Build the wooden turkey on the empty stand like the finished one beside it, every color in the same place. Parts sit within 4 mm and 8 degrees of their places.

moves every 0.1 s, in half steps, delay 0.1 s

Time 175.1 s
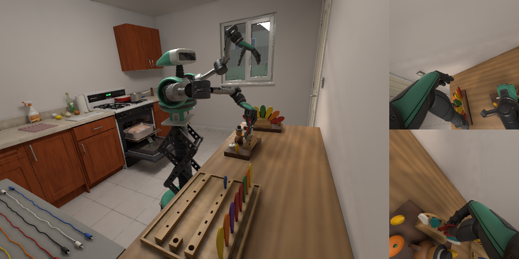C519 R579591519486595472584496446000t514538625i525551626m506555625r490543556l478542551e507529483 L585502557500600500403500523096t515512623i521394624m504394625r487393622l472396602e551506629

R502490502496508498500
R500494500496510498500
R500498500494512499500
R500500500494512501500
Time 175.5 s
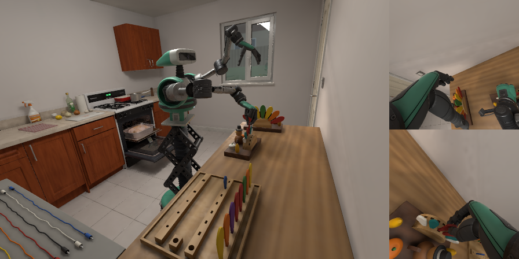C519 R579590519485594470581494442000t514538625i525551626m506555625r490543556l478542551e509528484 L585502557500600500403500523096t515512623i521394624m504394625r487393622l472396602e551506629

R500500500496510500500
R500498500496508500500
R500498500498506498500t506529487
hold
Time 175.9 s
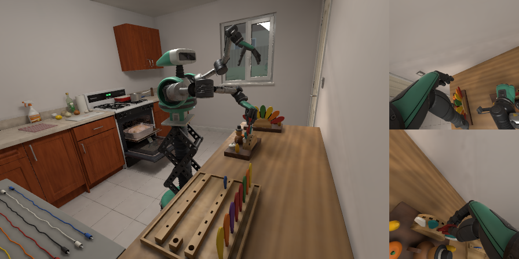C519 R579589519483593468576492436000t514538625i525551626m506555625r490543556l478542551e512529487 L585502557500600500403500523096t515512623i521394624m504394625r487393622l472396602e551506629

R498500500500500500500
hold
hold
R500500498
R500502496
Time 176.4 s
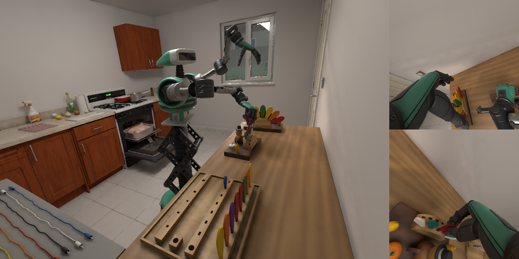C519 R579590519483593468576492435000t514538625i525551626m506555625r490543556l478542551e512529487 L585502557500600500403500523096t515512623i521394624m504394625r487393622l472396602e551506629

R500506496
R500508498
R500510498
R498510498502500500500
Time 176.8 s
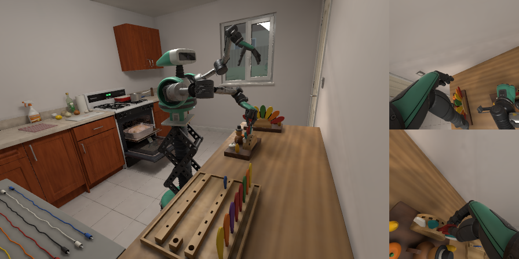C519 R579591518483593468576492435000t514538625i525551626m506555625r490543556l478542551e512529486 L585502557500600500403500523096t515512623i521394624m504394625r487393622l472396602e551506629

R500500500500500500500
hold
hold
R500500500
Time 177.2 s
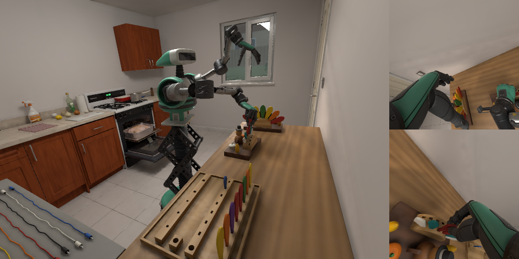C519 R579591518483593468576492435000t514538625i525551626m506555625r490543556l478542551e512530486 L585502557500600500403500523096t515512623i521394624m504394625r487393622l472396602e551506629

hold
R498500500
Rt506529487i494484492
R498498500
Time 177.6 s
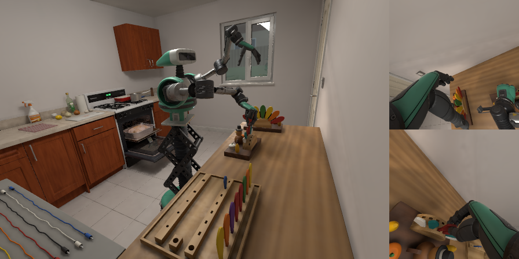C519 R579591518483593468576492435000t514538625i525551626m506555625r490543556l478542551e512530486 L585502557500600500403500523096t515512623i521394624m504394625r487393622l472396602e551506629

R500496500502500500500
R500496500
R498496502
hold
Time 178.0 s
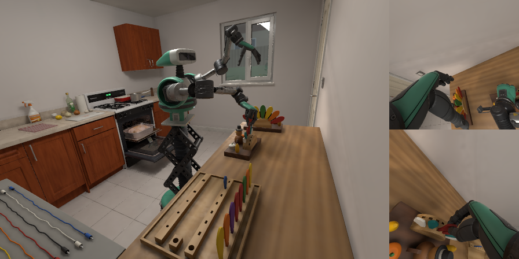C519 R579591518483593469576492435000t514538625i524551626m506555625r490543556l478542551e511529486 L585502557500600500403500523096t515512623i521394624m504394625r487393622l472396602e551506629

hold
R500504498
R500508498
R498510498
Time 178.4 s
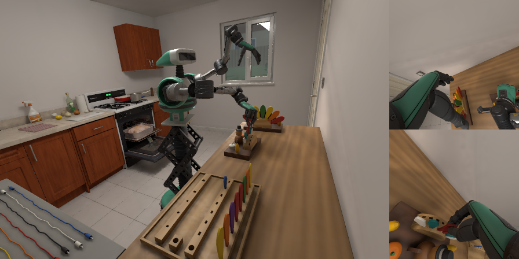C519 R579591518483593469576492435000t514538625i524551626m506555625r490543556l478542551e511529486 L585502557500600500403500523096t515512623i521394624m504394625r487393622l472396602e551506629

R498512498
R500500500
hold
hold
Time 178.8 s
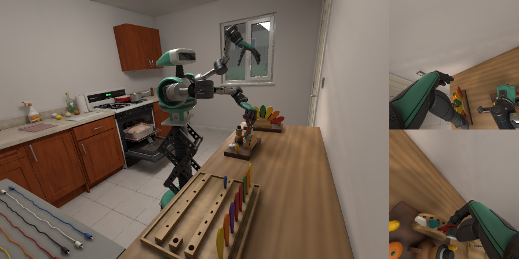C519 R579591518483593469576492435000t514538625i524551626m506555625r490543556l478542551e512530486 L585502557500600500403500523096t515512623i521394624m504394625r487393622l472396602e551506629

R500500498
hold
hold
hold
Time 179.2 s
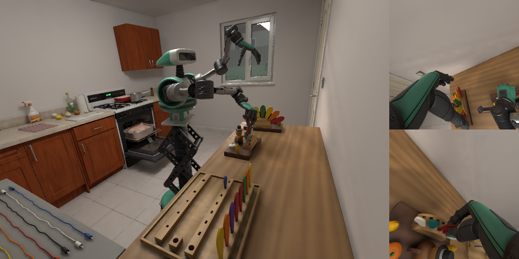C519 R579591518483594469576492435000t514538625i524551626m506555625r490543556l478542551e511530486 L585502557499600500403500523096t515512623i521394624m504394625r487393622l472396602e551506629

R500498500
R500496500
R500494502498500500500
R500496502494498501500
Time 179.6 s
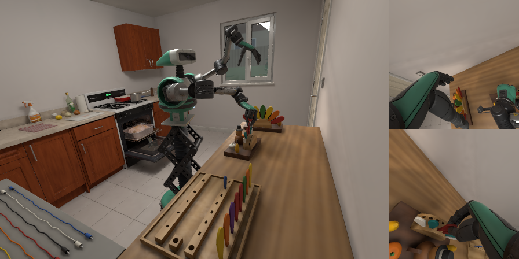C519 R579591518483593469576492435000t514538625i524551626m506555625r490543556l478542551e511530486 L585502557500600500403500523096t515512623i521394624m504394625r487393622l472396602e551506629

hold
hold
R500504500i496484493m500489494
R500508498
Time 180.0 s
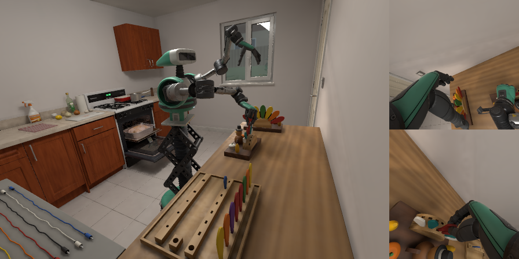C519 R579590518483593466576491436000t514538625i523551626m506555625r490543556l478542551e512529487 L585502557500600500403500523096t515512623i521394624m504394625r487393622l472396602e551506629

R500510498
R498512498i503484494
R500500500
Rt505528488i501483493
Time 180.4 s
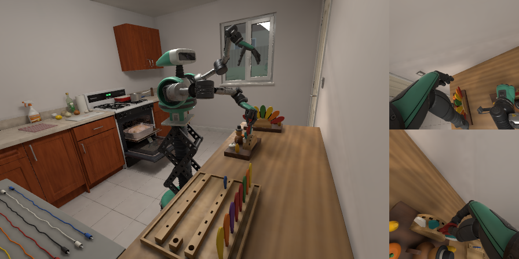C519 R579591518483593466576490436000t515539625i522553626m508554625r490543556l478542551e512530487 L585502557500600500403500523096t515512623i521394624m504394625r487393622l472396602e551506629

Ri495482492
hold
Ri492486493m497487493
hold
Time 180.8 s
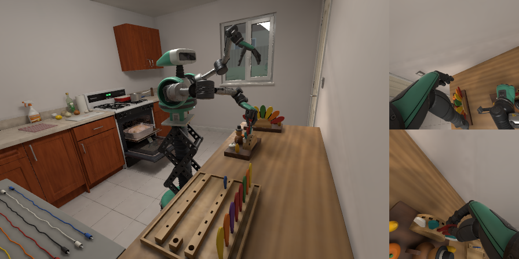C519 R579591518483593466576491436000t514538625i528549625m508556625r490543556l478542551e512530487 L586502557499600500403499523096t515512623i521394624m504394625r487393622l472396602e551506629

R498498500t508529488i492487494
R498496500500502500500
R500494500498504498500
R498494502495514495500
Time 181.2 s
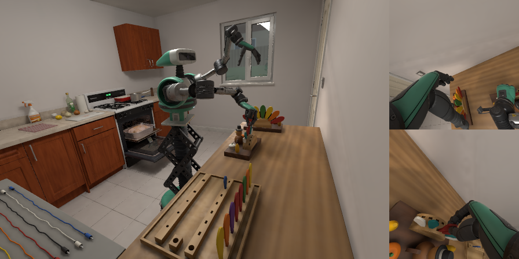C519 R579591518483593466576491435000t514539625i523553626m506555625r490543556l478542551e512530487 L585502557500600500403500523096t515512623i521394624m504394625r487393622l472396602e551506629

R496496502493520493500
R496500502493516495500
hold
R500504500
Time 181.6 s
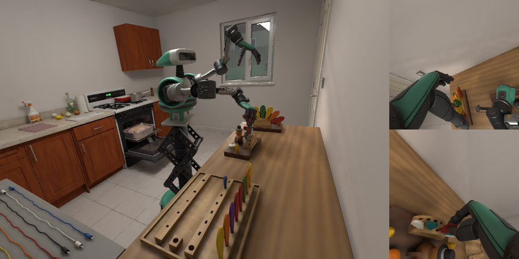C519 R578590518483592464568485428000t514539625i522553626m506555625r490543556l478542551e515531489 L585502557500600500403500523096t515512623i521394624m504394625r487393622l472396602e551506629

R500508498
R498512498
R498512498
R500498500
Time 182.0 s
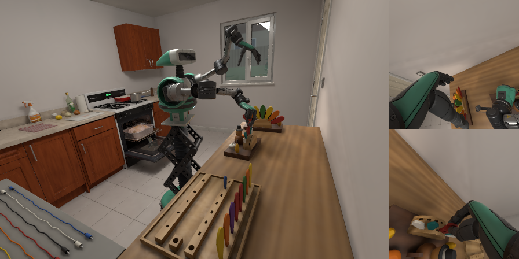C519 R578591518483592464568484428000t514539625i522553626m506555625r490543556l478542551e515531489 L585502557500600500403500523096t515512623i521394624m504394625r487393622l472396602e551506629

R500498498
hold
hold
hold
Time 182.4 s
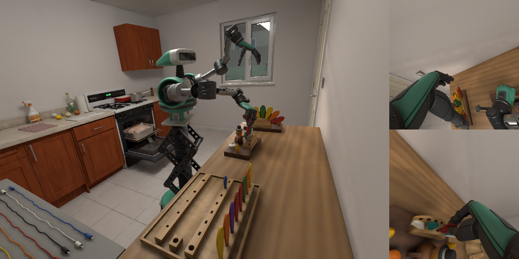C519 R578591518483592464568485428000t514539625i522553626m506555625r490543556l478542551e515531489 L586502557499600500403500523096t515512623i521394624m504394625r487393622l472396602e551506629

hold
R500494500502496500500
R500490502504492502500
R500490502506488501500
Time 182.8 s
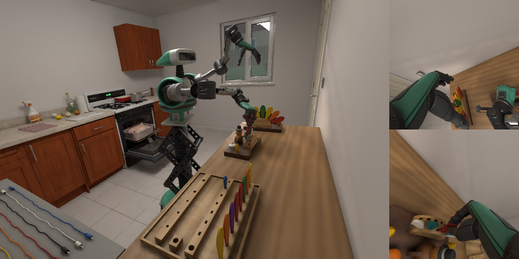C519 R578590518483592465569486429000t514539625i522553626m506555625r490543556l478542551e514531489 L585502557500600500403500523096t515512623i521394624m504394625r487393622l472396602e551506629

R500494502508486501500
R500498500508486501500
R500498500508486501500t506527488m499489495
R500500500508486501500
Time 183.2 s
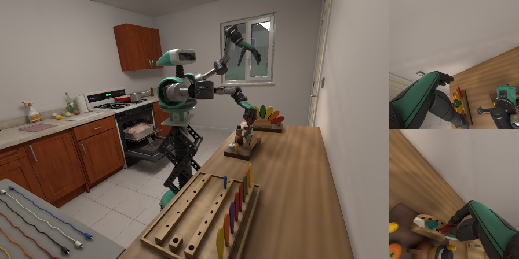C519 R579590519485594468576490436000t514539625i522553626m506555625r490543556l478542551e511530486 L585502557500600500403500523096t515512623i521394624m504394625r487393622l472396602e551506629

R500498500508486499500
R498500500508486499500
R498498500506488501500
R500500500
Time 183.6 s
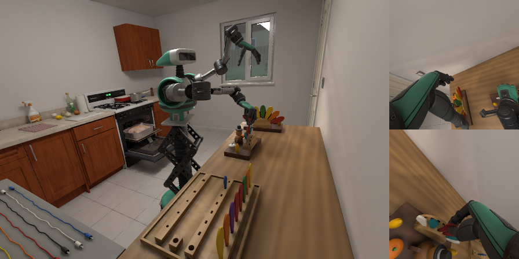C519 R579590519489595472582493443000t514539625i522553626m506555625r490543556l478542551e507531482 L585502557499600500403500523096t515512623i521394624m504394625r487393622l472396602e551506629

R500500500502498500500
hold
hold
R500500500498500500500
hold
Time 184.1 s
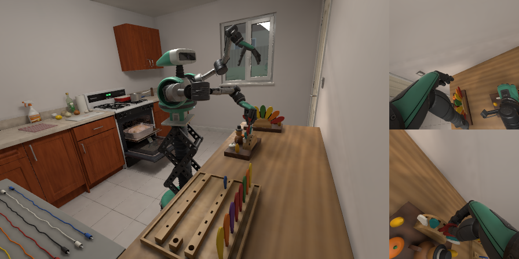C519 R579590519489596473583494445000t514539625i522553626m506555625r490543556l478542551e506531481 L585502557499600500403500523096t515512623i521394624m504394625r487393622l472396602e551506629

R502502500496502500500
R502506500
R500508500
R500510498
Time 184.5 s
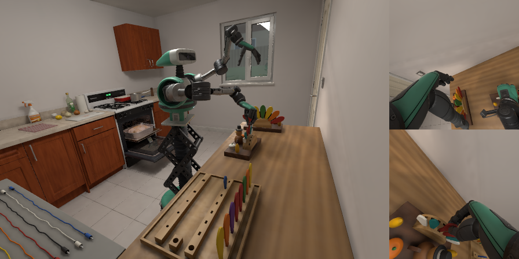C519 R579590519488595471583493444000t514539625i522553626m506555625r490543556l478542551e507531482 L585502557500600500403500523096t515512623i521394624m504394625r487393622l472396602e551506629

R498510498
R498510498
R498510500
R500510498
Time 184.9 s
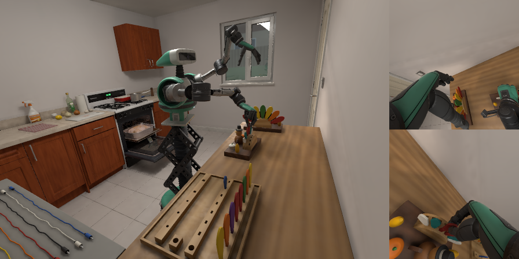C519 R579592518488595471583493444000t514539625i522553626m506555625r490543556l478542551e507532482 L585502557500600500403500523096t515512623i521394624m504394625r487393622l472396602e551506629

R500510498
R500510498
R498510498
R498508498e500496500
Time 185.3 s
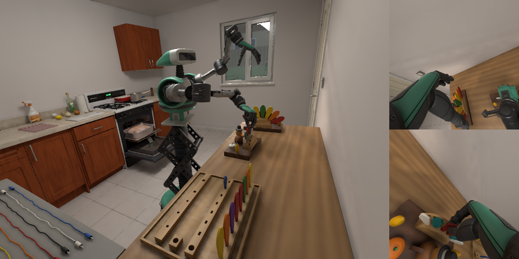C519 R579595518488595471583493444000t514539625i522553626m506555625r490543556l478542551e507533482 L585502557500600500403500523096t515512623i521394624m504394625r487393622l472396602e551506629

R498508498
R500510500t505527488
R500510500
R500506500
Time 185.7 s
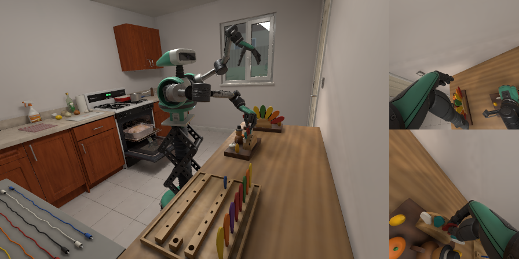C519 R578597518488595471583493444000t514539625i522553626m506555625r490543556l478542551e507533482 L585502557500600500403500523096t515512623i521394624m504394625r487393622l472396602e551506629

hold
R500500500
hold
hold
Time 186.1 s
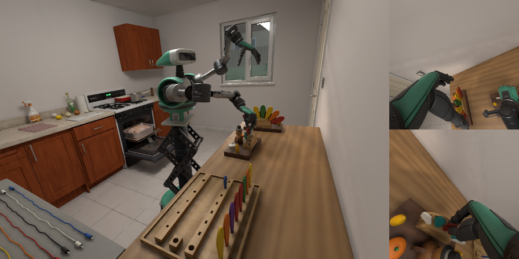C519 R578597518488595471583493444000t513539625i522553626m506555625r490543556l478542551e507533482 L585502557500600500403500523096t515512623i521394624m504394625r487393622l472396602e551506629

hold
hold
hold
R500498498t504518493i499488495m500492496
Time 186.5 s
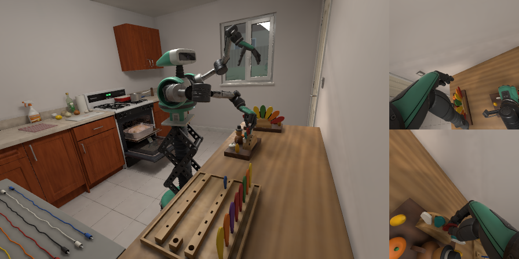C519 R578597518488595471583493444000t513539625i522553626m506555625r490543556l478542551e507533482 L585502557500600500403500523096t515512623i521394624m504394625r487393622l472396602e551506629

Rt501504499i500497499m500498499
R500498500t500499500i499501500m500501500
Rt500499500i499502500m500502500
Rt500499500i499502500m500502500
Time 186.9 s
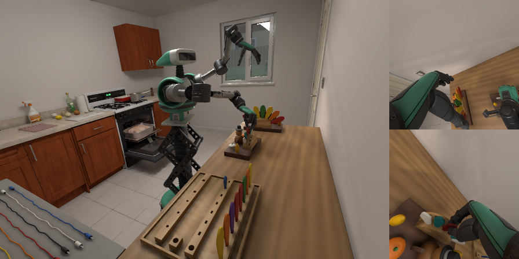C519 R578597518488595471583493444004t513536625i522554627m506556626r490543556l478542551e507533482 L585502557500600500403500523096t515512623i521394624m504394625r487393622l472396602e551506629

Rt500499500i499503500m500502500
R500496500t501495500i499508500m500506500r500499502l500499501
R500492502t501490499i500511499m500511500r500500504l501497503
R500480504t501490499i502513500m500511500r500499503l501498505
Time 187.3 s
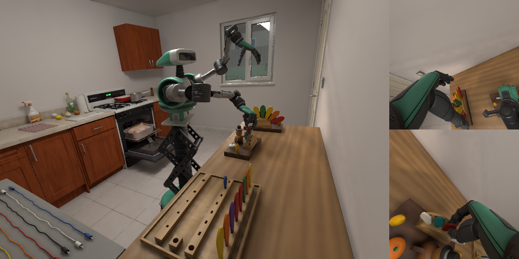C519 R578596518488595471583493444012t514533625i521560626m506561625r490542557l478541551e507533482 L585502557500600500403500523096t515512623i521394624m504394625r487393622l472396602e551506629

R503466506i502507499m500506500r500498506
R505456505t501497500l500500502
R502454500r500500503l500500502
R493460473504498500500r500500502
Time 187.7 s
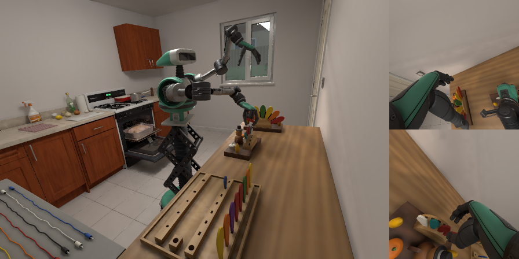C519 R579589519488595471583493444029t515525624i523569625m506569626r490540563l479539556e507531482 L585502557500600500403500523096t515512623i521394624m504394625r487393622l472396602e551506629

R483470440508498497500r500500502l500500502
R475482410509498495500l500500502e415496446
R470490399511498495500
R467494395514496496500r500500501l501500502
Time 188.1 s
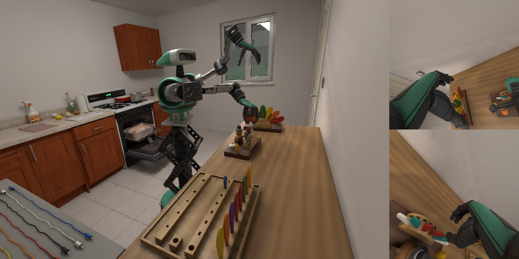C519 R576584505491597476583494445029t515525625i523569625m506569626r490540565l478539558e496529475 L585502557499600500403500523096t515512623i521394624m504394625r487393622l472396602e551506629

R467496395512496497500
R469496397511496495500
R469496397511498495500
R469498397511498495500
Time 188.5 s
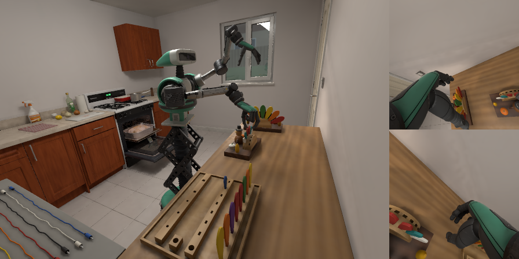C519 R569583483495599485585496447029t515525625i523569625m506569626r490540566l479539560e475533467 L585502557499600500403500523096t515512623i521394624m504394625r487393622l472396602e551506629

R469498395511498495500
R469498395511496495500
R469500395513496494500
R469500397513498494500
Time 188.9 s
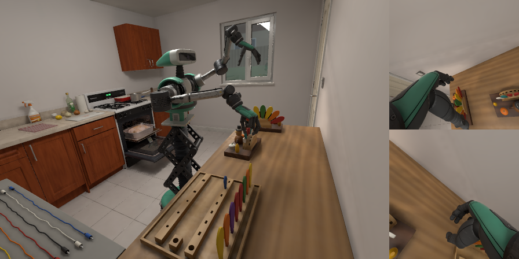C519 R563583461499600493586498449029t515525625i523569625m506569626r490540566l479539560e459536466 L585502557499600500403500523096t515512623i521394624m504394625r487393622l472396602e551506629

R469500397511498495500
R469500397511496493500
R469504397511496493500
R469506395511498495500
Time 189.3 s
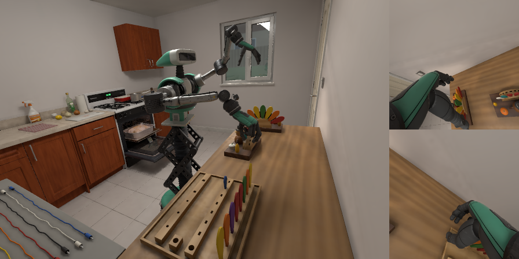C519 R557583440503600503587499450029t515525625i523569625m506569626r490540566l479539560e451537467 L585502557500600500403500523096t515512623i521394624m504394625r487393622l472396602e551506629

R469506397511498495500
R469508397511496495500
R469508397511496495500
R472510401509496495500
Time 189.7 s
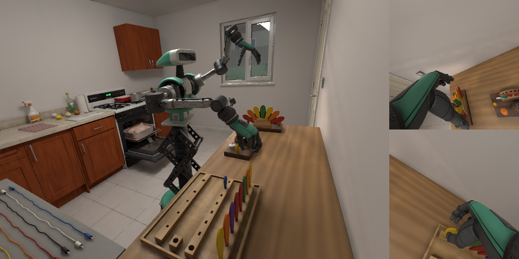C519 R550585418506599512588500452029t515525625i523569625m506569626r490540566l479539560e452537466 L585502557500600500403500523096t515512623i521394624m504394625r487393622l472396602e551506629

R475514408507498495500e560494495
R482518434505498495500e556494497
R487518459
R492514481
